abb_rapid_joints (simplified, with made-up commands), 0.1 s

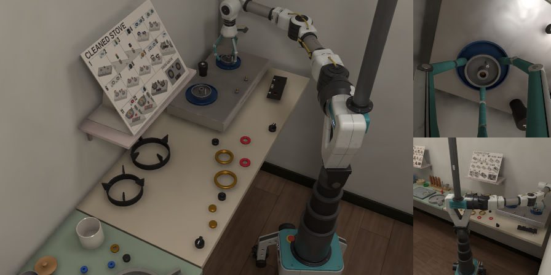R joints 93 83 -91 48 -90 91 86, 420 -761 94, -1 1 -100, 51 86 0, 80, tips 0 -45 199, 41 24 200, -40 25 200. Torso joints 375. Base. Camera 458 1172 1434, 3 -71 -70, -100 -4 0
MoveAbsJ [93.0,82.5,-91.1,47.5,-90.4,90.8,85.6], v10, fine, tool0;
g_MoveTo 80.4;
Set_thumb [0.0,-45.3,199.2];
Set_index [40.6,24.0,199.6];
Set_middle [-40.3,24.8,199.8];
Set_torso [375.0];
Set_base [0.0,0.0,0.0];

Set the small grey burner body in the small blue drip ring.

MoveAbsJ [92.9,82.5,-91.1,47.6,-90.3,90.6,85.7], v20, fine, tool0;
g_MoveTo 92.5;
Set_thumb [0.0,-53.3,199.2];
Set_index [47.6,28.0,199.6];
Set_middle [-47.3,27.8,199.8];
Set_base [0.0,-0.1,0.0];
